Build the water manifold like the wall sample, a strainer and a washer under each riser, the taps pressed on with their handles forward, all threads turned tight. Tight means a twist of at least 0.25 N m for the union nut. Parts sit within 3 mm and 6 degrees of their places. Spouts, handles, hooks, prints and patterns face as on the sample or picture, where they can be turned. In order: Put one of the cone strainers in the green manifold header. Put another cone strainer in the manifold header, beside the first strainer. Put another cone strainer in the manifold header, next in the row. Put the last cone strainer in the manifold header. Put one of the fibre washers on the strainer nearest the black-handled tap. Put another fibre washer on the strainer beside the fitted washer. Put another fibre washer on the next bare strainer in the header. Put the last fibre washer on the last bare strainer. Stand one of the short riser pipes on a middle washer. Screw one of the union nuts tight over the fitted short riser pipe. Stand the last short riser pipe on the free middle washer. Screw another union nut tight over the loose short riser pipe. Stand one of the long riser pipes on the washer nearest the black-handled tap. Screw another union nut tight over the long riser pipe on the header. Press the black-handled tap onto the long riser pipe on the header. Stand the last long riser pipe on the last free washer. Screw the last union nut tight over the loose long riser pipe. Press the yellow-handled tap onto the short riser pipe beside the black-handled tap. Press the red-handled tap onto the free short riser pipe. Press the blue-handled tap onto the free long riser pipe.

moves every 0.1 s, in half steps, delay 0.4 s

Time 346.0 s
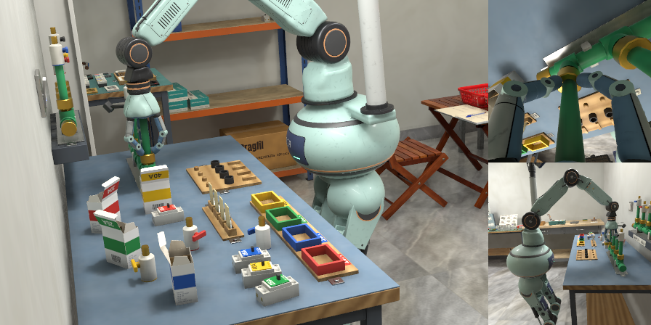C519 R430623652501600500571499570025t500481645i519508646m483512646e491512688

R498496499500492500500t500501499i493499497m505495497
R498496499500466500500t500494501i502504500m497501500
R500498500500436500500t500490501i507506501m493504500
R500500500502414501500i509505502m492505501
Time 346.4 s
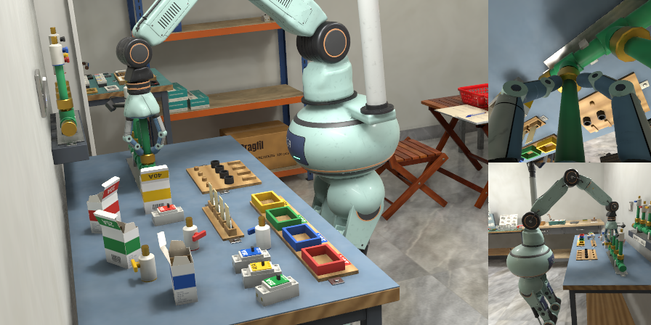C519 R430623652501600500576500565025t500481645i519508646m483511646e491512688

R500500500502400501500t500495501i506503501m494503501
R500500500500396500500
R500500500500392500500
R500500500500394500500
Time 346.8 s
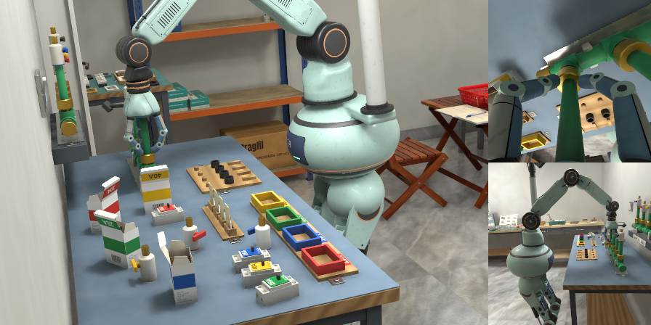C519 R429623652501600500557499582031t500475646i520512646m480512646e491511688

R500500500501394498500
R500500500501394498500
R500502500500392500500
R500500500500394500500
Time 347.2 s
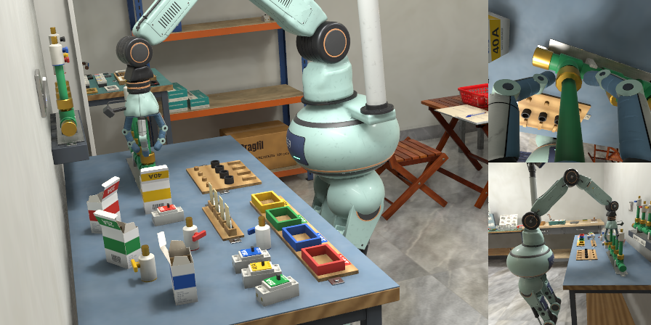C519 R429623652500600501481499598043t500470647i526515647m474515647e491511688

R500500500500392500500
R500500500500394500500
R500500500502394501500
R500500500502392501500
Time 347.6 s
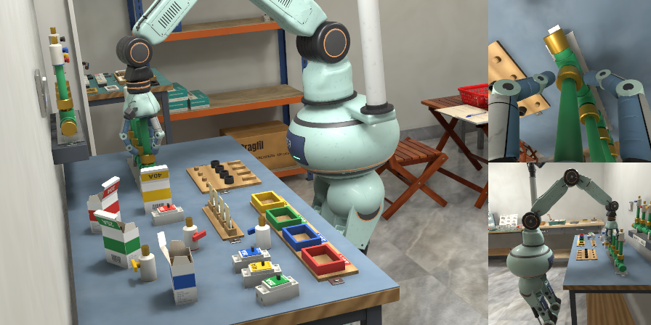C519 R429623652500600501416499555043t500470647i526515647m474515647e491511688

R502502501500392500500
R502502501501394498500
R500500500501394498500
R500500500500392500500
